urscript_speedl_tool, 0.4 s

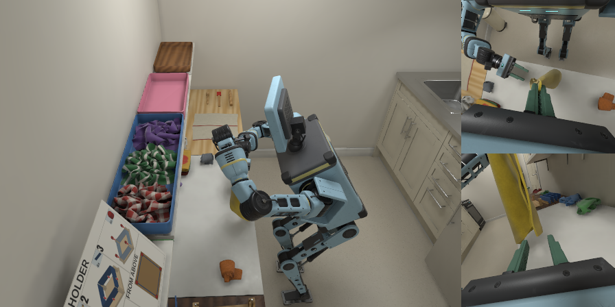R 51 1191 1296, -19 26 -95, -98 2 20, 38. L 44 965 1164, 30 90 30, 5 30 -95, 3. Base. Camera 1348, 1 62 78, 100 -2 0

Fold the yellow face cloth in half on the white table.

speedl(in_tool([-0.007, 0.007, 0.049, -0.01, 0.00, 0.01]), a=5) # right
rq_move(174) # right
speedl(in_tool([0.000, 0.000, 0.000, 0.00, 0.00, 0.00]), a=5) # left
rq_move(245) # left
set_base([0.000, 0.000, 0.000])
